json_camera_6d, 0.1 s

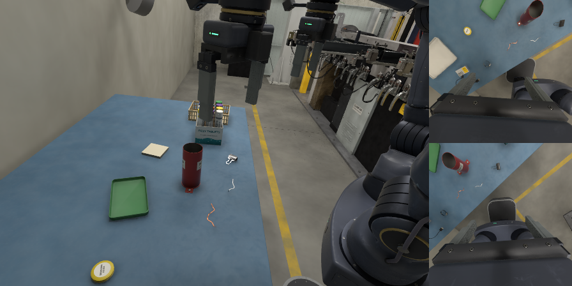R 240 -198 634, -9 86 50, 63 -34 70, 110. L 28 -65 393, -9 86 50, 67 -32 67, 110. Camera 504, 9 -86 -50
{"right": {"position": [0.240, -0.198, 0.634], "rotation": [-0.771, -0.375, 0.515, 0.631, -0.335, 0.700], "gripper": 0.110}, "left": {"position": [0.028, -0.065, 0.393], "rotation": [-0.738, -0.391, 0.550, 0.669, -0.317, 0.672], "gripper": 0.110}}

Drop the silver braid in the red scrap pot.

{"right": {"position": [0.240, -0.198, 0.634], "rotation": [-0.771, -0.376, 0.515, 0.631, -0.335, 0.700], "gripper": 0.110}, "left": {"position": [0.031, -0.048, 0.434], "rotation": [-0.638, -0.430, 0.639, 0.765, -0.260, 0.589], "gripper": 0.082}}
